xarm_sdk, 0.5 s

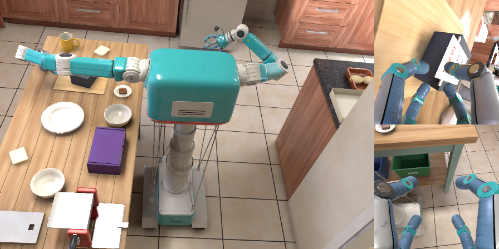R 391 -123 1100, 11 76 -65, 63 -55 -54, 69, tips 0 -42 123, 41 0 123, 0 41 123, -42 0 123. L 274 681 999, 30 -72 -63, 82 -14 55, 32, tips 0 23 123, 23 0 123, 0 -22 123, -22 0 123. Base. Camera -1225 199 2329, 64 -11 -76, -4 -99 11
right.set_servo_cartesian([391.4, -123.1, 1099.6, -140.0, -32.6, 24.5])
right.set_gripper_position(466)
right.move_thumb(0.0, -41.6, 123.1)
right.move_index(41.3, 0.0, 123.3)
right.move_middle(0.0, 41.0, 122.9)
right.move_ring(-42.2, 0.0, 123.2)
left.set_servo_cartesian([274.1, 681.2, 998.8, 138.7, 33.2, 54.4])
left.set_gripper_position(213)
left.move_thumb(0.0, 22.8, 123.2)
left.move_index(22.6, 0.0, 123.1)
left.move_middle(0.0, -22.3, 123.1)
left.move_ring(-22.2, 0.0, 123.2)
base.move(0.0, 0.0, 0.0)

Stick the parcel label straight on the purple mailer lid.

right.set_servo_cartesian([390.9, -123.3, 1099.7, -140.0, -32.6, 24.5])
right.set_gripper_position(468)
right.move_thumb(0.0, -42.0, 123.3)
right.move_middle(0.0, 40.9, 122.9)
right.move_ring(-41.9, 0.0, 123.2)
left.set_servo_cartesian([284.5, 655.0, 990.7, 138.3, 32.9, 54.2])
left.move_thumb(0.0, 22.9, 123.7)
left.move_index(23.0, 0.0, 123.5)
left.move_middle(0.0, -22.5, 123.6)
left.move_ring(-22.5, 0.0, 123.5)
base.move(0.1, 0.0, 0.0)
